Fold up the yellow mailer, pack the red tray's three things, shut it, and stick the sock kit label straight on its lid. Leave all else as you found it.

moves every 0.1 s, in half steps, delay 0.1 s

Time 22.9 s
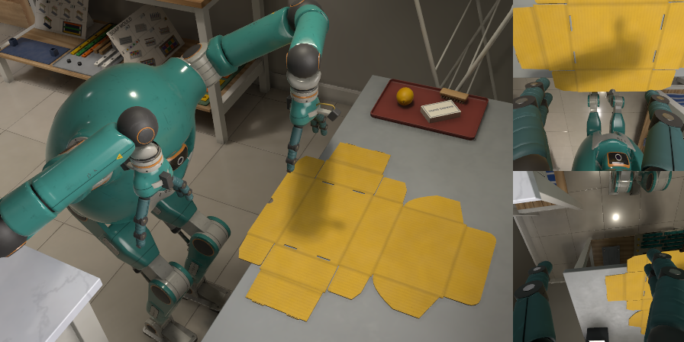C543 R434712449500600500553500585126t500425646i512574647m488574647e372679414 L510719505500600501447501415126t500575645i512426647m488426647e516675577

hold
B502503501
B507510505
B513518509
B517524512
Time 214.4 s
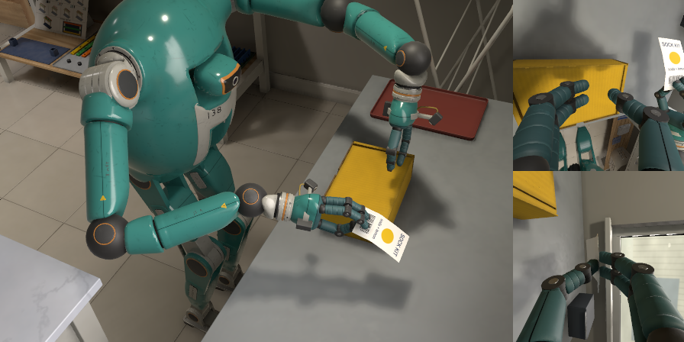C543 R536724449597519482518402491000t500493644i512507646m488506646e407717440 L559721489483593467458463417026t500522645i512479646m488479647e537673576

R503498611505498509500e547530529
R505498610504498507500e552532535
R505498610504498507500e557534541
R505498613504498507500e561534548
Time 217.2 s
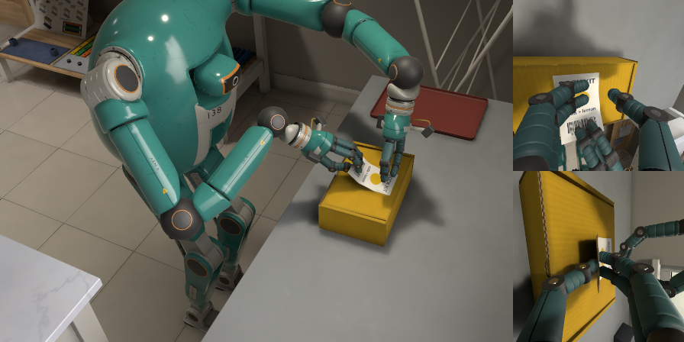C543 R540734500581559493555421472000t500493644i512507646m488506646e439729461 L556730489483593467458463417026t500522645i512479646m488479647e538678578

R504502499 L494524502
R503502497 L496522501
L497522500
R502500499 L498520501
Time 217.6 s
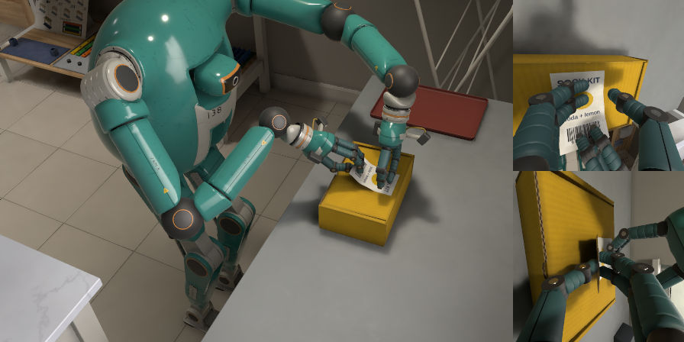C543 R541735500581559493555421472000t500493644i512507646m488506646e439729461 L554736490483593467458463417025t500522645i512479646m488479647e538682579

hold
L497514500i500499501m500496501
Lm500494502
Li500497502
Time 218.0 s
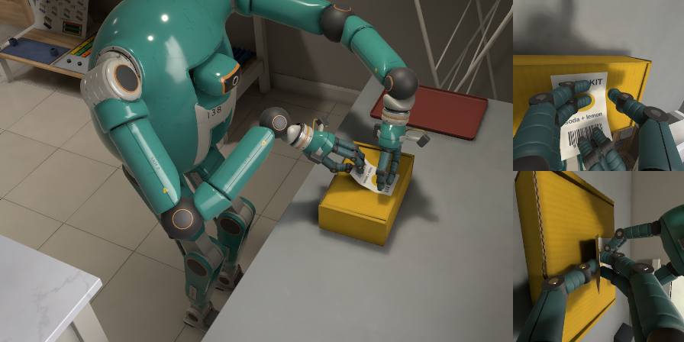C543 R541735500581559493555421472000t500493644i512507646m488506646e439729461 L555737490484593466458463417023t500522645i512481645m488483645e538682579

Lm500493502
Li500496502m500492503
Li500495502m500491503
R502496499 Li500495502
Li500494503m500490504
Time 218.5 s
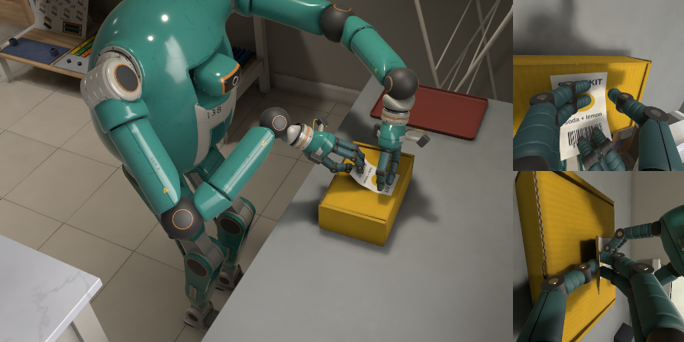C543 R541735500581559493555421472000t500493644i512507646m488506646e439729461 L555737490484593466458463417023t500522645i512481645m488482645e538682579

Lm500490504
Li500494503m500489504
hold
R500498500t500505498i500496499m500496499 Li500494502m500488503
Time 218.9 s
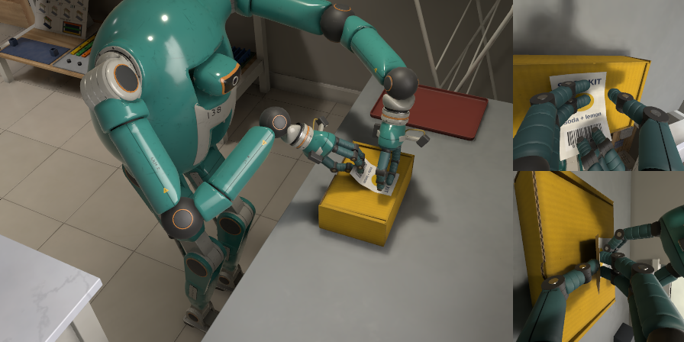C543 R541735500581559493555421472000t500493644i512507646m488506646e439729461 L554737490484593466458463417024t500522645i512480646m488481646e538682579

R502496499t500499500i500499500m500499500
R503492497t500498500i500501500m500502500 L498516501i500494502m500488503
R503492497t500497500i500503500m500503500 Li500493502m500487503
Rt500497500i500505500m500505500
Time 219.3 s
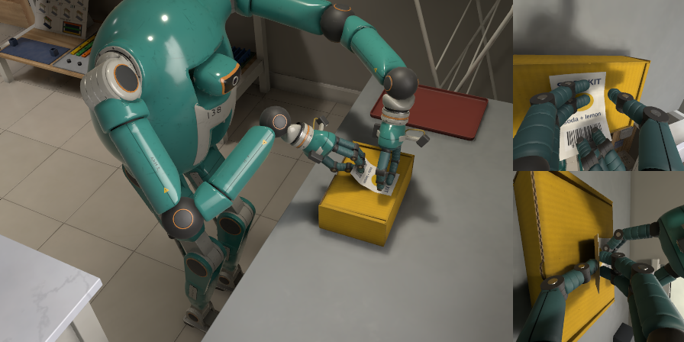C543 R541734500581559493555421472000t500491645i512507646m488506646e440729461 L554736490484593466458463417024t500522645i512480647m488481646e538682579

Rt500495499i500507500m500507500
R500498500t500494499i500506500m500507500 Lm500486503
Rt500494500m500505501
Rt500496500i500503500m500503501 Li500493502
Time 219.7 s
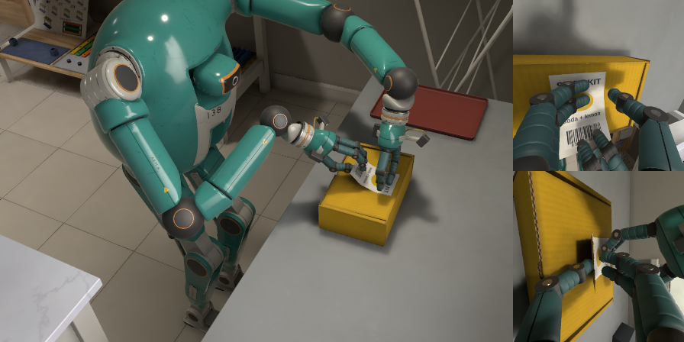C543 R541733500581559493555421472012t500484645i512513646m488513646e440728461 L554736490484593466458463417025t500522645i512479647m488480646e538682579

hold
R498500501m500501500 Lm500486503
R497500503t500501500
R497500503t500502500
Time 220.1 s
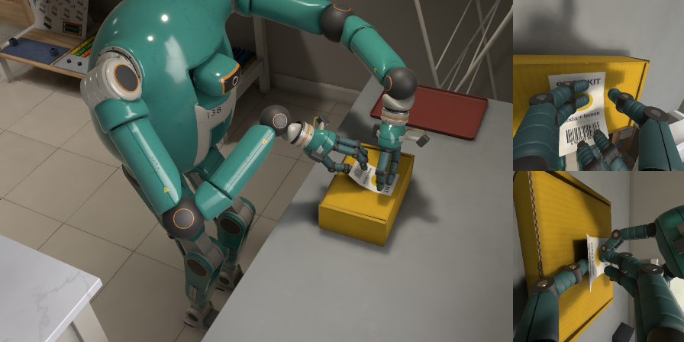C543 R541733500581558493555421472019t500479646i512516646m488515647e440728461 L554736490484593466458463417025t500522645i512479647m488480646e538682579

R495500504t500503499
R495500504t500503499 Lm500485504
R495498504t500503499
R494498502t500504499
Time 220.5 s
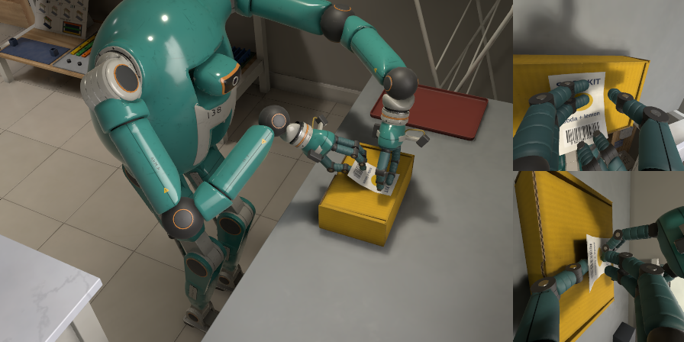C543 R541734500581558493555421472019t500480646i512516646m488516647e440729461 L554736490484593466458462417025t500522645i512479647m488480646e538682579

R493498504e499496496
hold
R494498505t500503499
Rt500503499 Lm500485504
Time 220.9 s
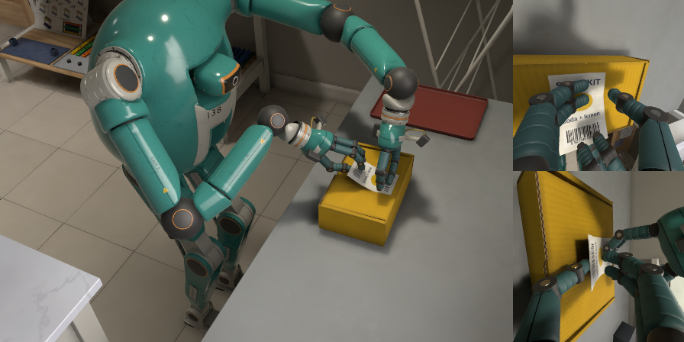C543 R540734500581558493554421472017t500482646i512516646m488516647e439728461 L554736490484593466458462417026t500522645i512479647m488479647e538682579

R493498504
R493498504
R493498504 Lm500485503
R493498504
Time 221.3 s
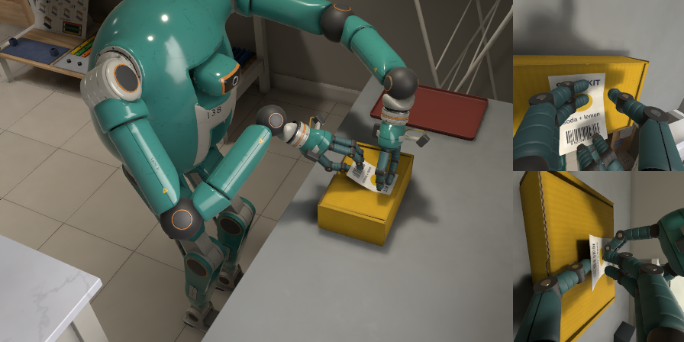C543 R539734501581558493554421472016t500483646i512516646m488516647e439729461 L554736490483593466458463417026t500522645i512479647m488479647e538682579

R493498504
R493500504t500502498
R493500504 Lm500485503
R496502501t500499500 Li500494502
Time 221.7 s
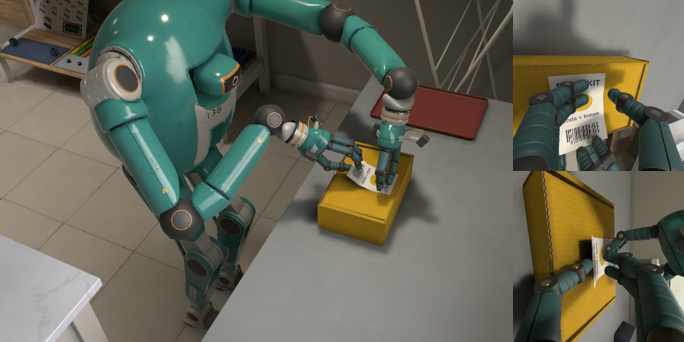C543 R538734502581558493554421472014t500484645i512516646m488516647e438729461 L554736490484593466458463417026t500522645i512479647m488479647e537682579

R498502501t500498501
R497502503
R496502501 Li500495502
R496502501
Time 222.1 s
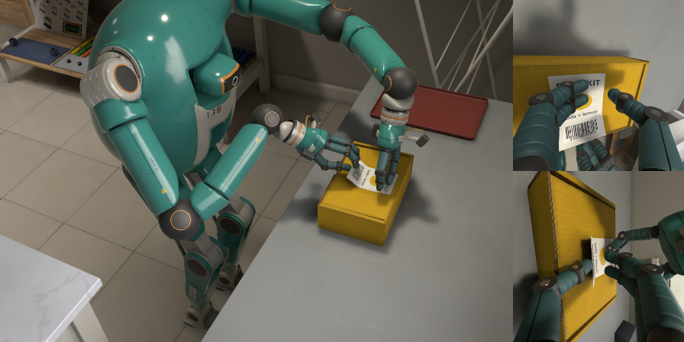C543 R537734502581558493555421472015t500483645i512516646m488516647e438730461 L554736490484593466458462417026t500522645i512479647m488478647e538682579

R493502504
R489502506 Lm500486502
R488502507
R487502506
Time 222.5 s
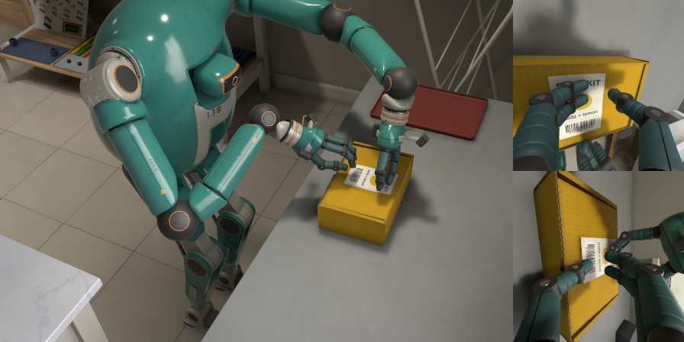C543 R535734503581558493555421472016t500483645i512516646m488516647e437730461 L554736490484593466458462417026t500522645i512479647m488478647e538682579

R488502505 Lm500487502
hold
hold
Lm500488503
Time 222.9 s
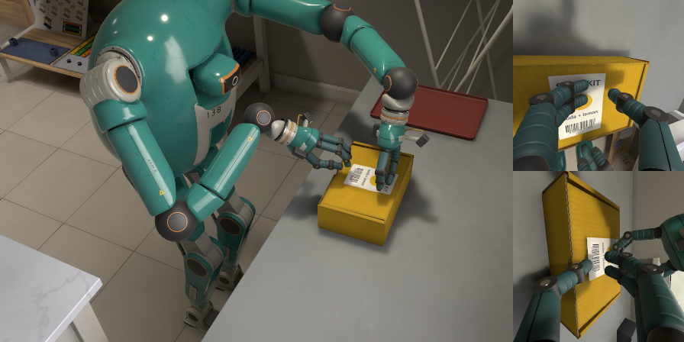C543 R532734504581558493554421472016t500483645i512516646m488516647e435731462 L554736490484593466458463417026t500522645i512479647m488478647e538682579

hold
Lm500489503
hold
R504504499 Li500495501m500489503
hold
Lm500489503
Lm500489503
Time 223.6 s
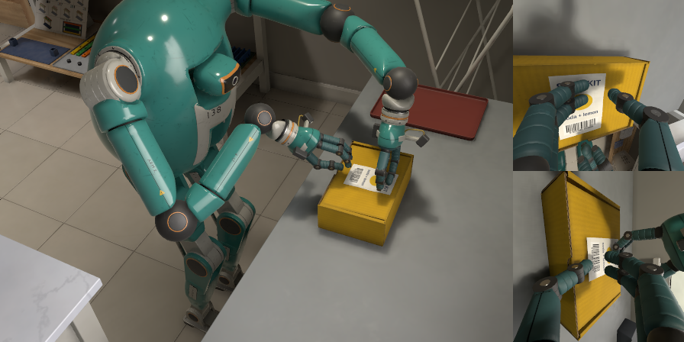C543 R533734504581558493555421472016t500483645i512516646m488516647e436731462 L554736490484593466458463417026t500522645i512479646m488478647e538682579

hold
R499500498500498500500 Lm500490503
R483488496501484502500 L491516505
R464474488501470502500 L484514508i500494502
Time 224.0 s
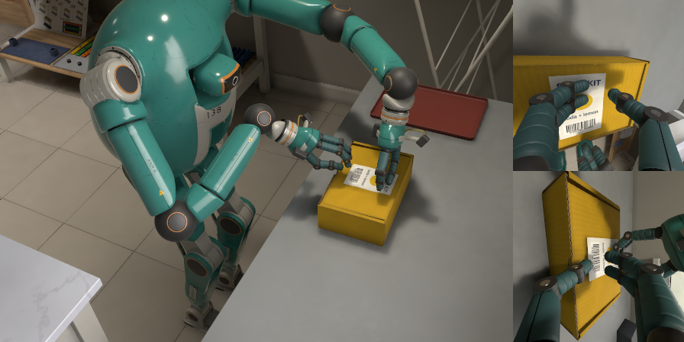C543 R532734504581559495555421473016t500483645i512516646m488516647e435731462 L554736490484593466458463417026t500522645i512479646m488478647e538682579

R454460473500464500500 L476514512
R451454460500466500500 L472514513
R451452453501468502500 L473514514m500490503
R454452450500468503500 L475514513i500496501
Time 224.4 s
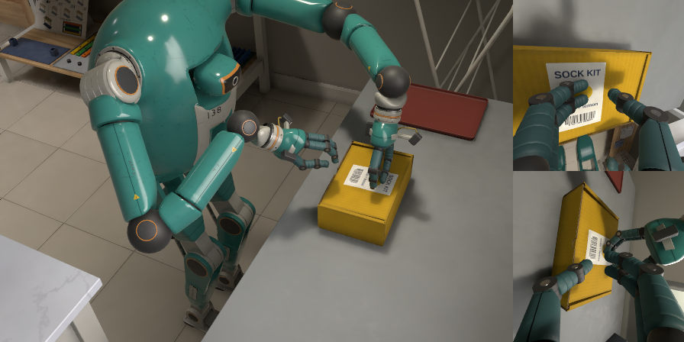C543 R522725498580558515560421488016t500483645i512516646m488516647e425722447 L550736492484593466458463417027t500522645i512478647m488478647e539682582

R454452450500468503500 L476514512
R456454453501472502500 L478514511m500492502
R473472473503482500500e455444470 L484514508i500497501
hold
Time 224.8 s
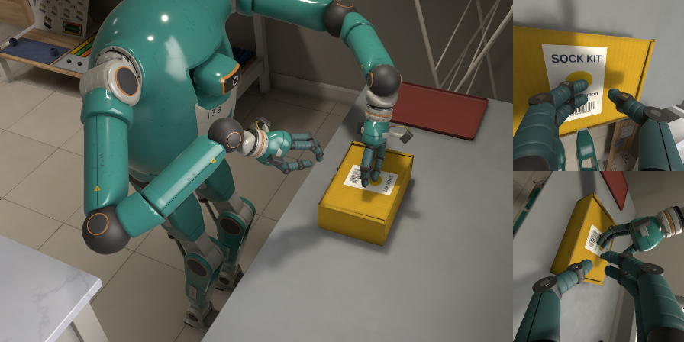C543 R512714488575559531562421501016t500483645i512516646m488516647e409704433 L546736494484593466458463417027t500522645i512478647m488477647e540683586

Lm500493502
R503500500 L497512503i500497501
Rt500495500i500504500m500505500 L495512504m500493502
Rt500487500i500513500m500513500 L488512507
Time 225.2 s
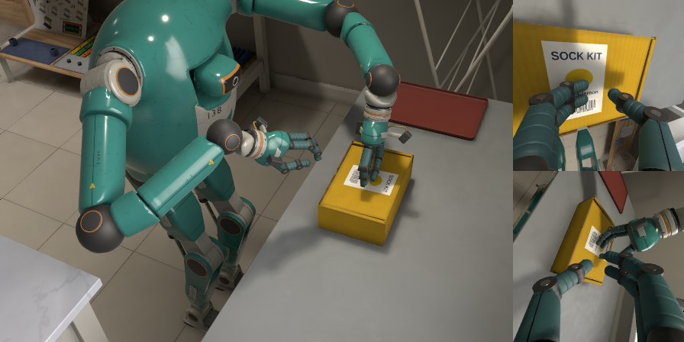C543 R512714488574558533562421501016t500483645i512516646m488516647e407701432 L545737494484593466458463417026t500522645i512478647m488478647e540683586

Rt500481500i500519500m500519500 L480512511i500497501
L479512512
L476512512m500494502
Ri500504500m500504500 L476510512
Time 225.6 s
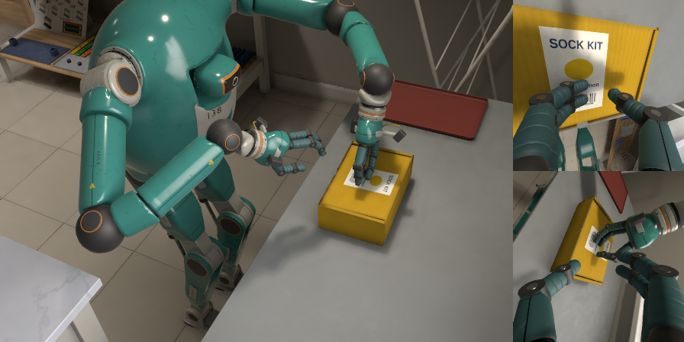C543 R512714488574558533562421501049t500466645i512532646m488532647e407701432 L543737495484593466458463417026t500522645i512478647m488478647e541684589

L477506513i500498501
L488484510
L499458508m500495501
L511434520i500501499m500501499
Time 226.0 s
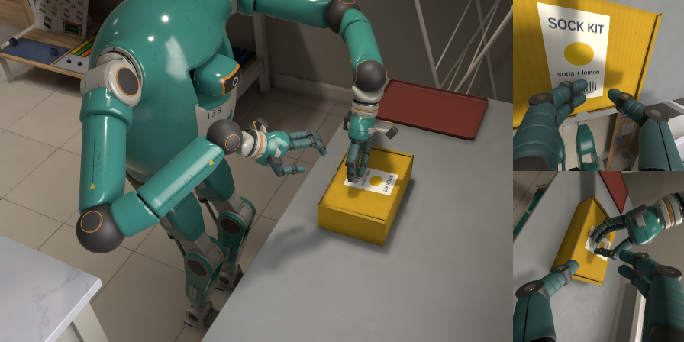C543 R512714488574558533562421501055t500463645i512536646m488536647e407701432 L539734498484593467458463417029t500522645i512477648m488474649e542683591

L518428537500500503500i500502499m500505498
L524426548m500505498
L526424551
L525424552
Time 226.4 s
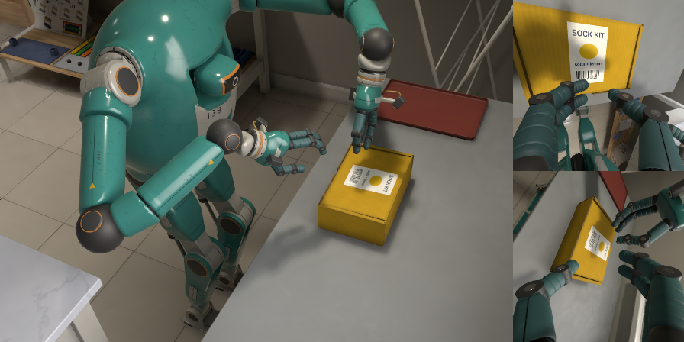C543 R512714488574558533562421501055t500463645i512536646m488536647e407701432 L543718506484593466459462417027t500522645i512478647m488478647e544676598

L524428551m500501500
L515458531
L505488509
hold
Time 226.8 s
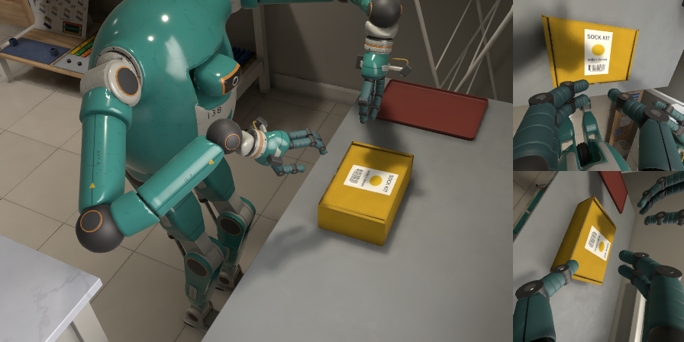C543 R512714488574558533562421501055t500463645i512536646m488536647e407701432 L547706515483593466459463417026t500522645i512479647m488479647e546669606

hold
hold
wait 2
R498502501
hold
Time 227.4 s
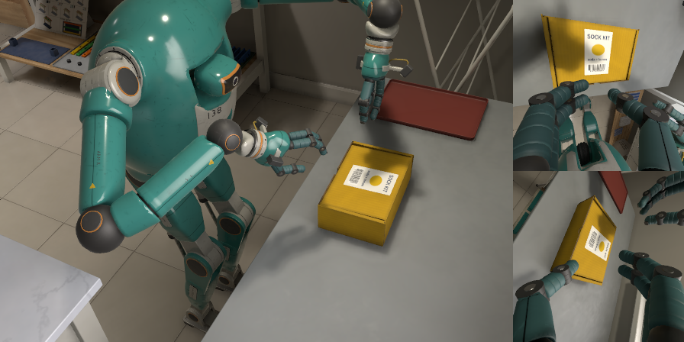C543 R512714488574558533562421501055t500463645i512536646m488536647e407701432 L547706515483593467459463417026t500522645i512479647m488479647e546669606

hold
R500500500
hold
hold
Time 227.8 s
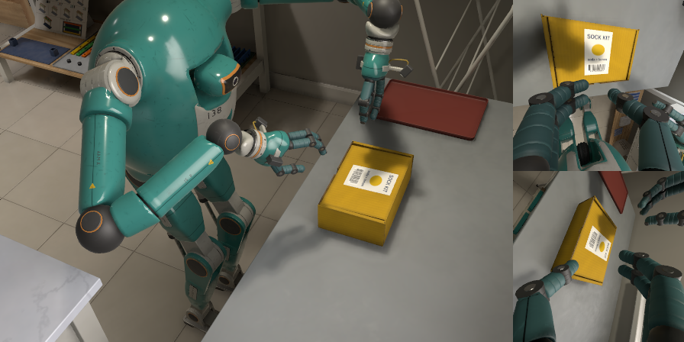C543 R512714488574559533562421501055t500463645i512536646m488536647e407701432 L547706515483593467459463417026t500522645i512479647m488479647e546669606

hold
hold
hold
hold
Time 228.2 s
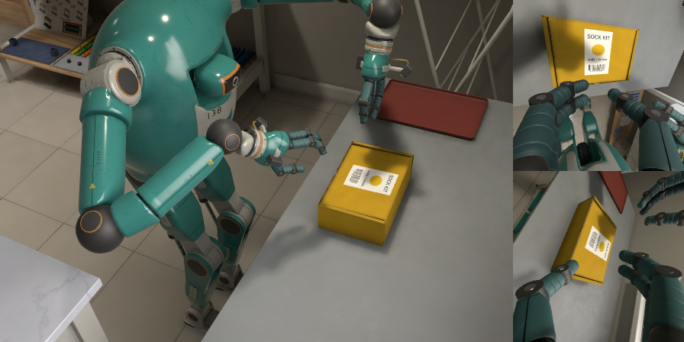C543 R512714488574558533562421501055t500463645i512536646m488536647e407701432 L547706515483593467459463417026t500522645i512479647m488479647e546669606

done
